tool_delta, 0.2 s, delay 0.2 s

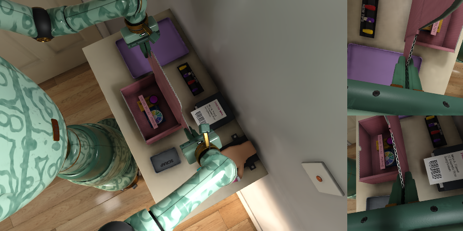R 48 733 107, -32 74 59, 88 1 47, 3. L -96 718 383, 11 97 -23, -89 -1 -45, 3. Base. Camera 897, 0 98 21, 100 0 0

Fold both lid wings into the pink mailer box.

R500498500497500503497 L500502500501500497497 B500500500
